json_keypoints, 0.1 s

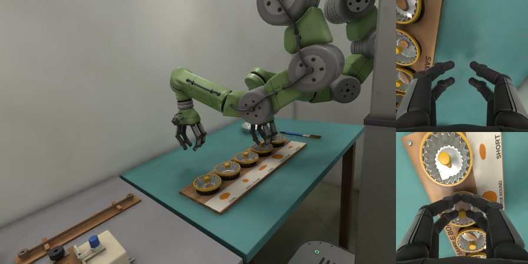R 296 11 57, -1 -6 -100, -98 22 -1, 0, tips 18 -9 143, 18 5 143, -18 14 144, -18 -14 145. L 460 255 101, 0 0 -100, 95 30 0, 28, tips 19 22 147, 18 -22 146, -18 -22 146, -18 22 146. Base. Camera -206 751 413, 74 -60 -30, -66 -74 -15
{"right": {"points": [297.0, 18.0, 176.6, 306.1, 8.7, 56.9, 286.6, 13.0, 56.8], "thumb": [18.4, -8.5, 143.5], "index": [18.4, 5.5, 142.5], "middle": [-18.4, 13.9, 144.4], "ring": [-18.4, -14.1, 144.6]}, "left": {"points": [459.7, 255.0, 221.3, 483.1, 262.3, 101.4, 437.3, 247.9, 101.2], "thumb": [18.5, 22.0, 146.9], "index": [18.4, -22.1, 146.4], "middle": [-18.4, -22.3, 146.3], "ring": [-18.4, 22.1, 146.5]}, "base": [0.0, 0.0, 0.000]}

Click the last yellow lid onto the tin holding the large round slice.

{"right": {"points": [297.9, 18.8, 185.2, 306.0, 7.1, 65.6, 286.5, 11.4, 65.5], "thumb": [18.4, -7.6, 142.7], "index": [18.4, 3.6, 141.7], "middle": [-18.4, 3.9, 141.1], "ring": [-18.4, -3.3, 141.3]}, "left": {"points": [461.4, 255.5, 221.0, 484.5, 262.9, 101.0, 438.9, 248.5, 100.9], "index": [18.4, -22.4, 146.5], "middle": [-18.4, -23.0, 146.7], "ring": [-18.4, 22.7, 146.6]}, "base": [0.1, 0.1, 0.000]}
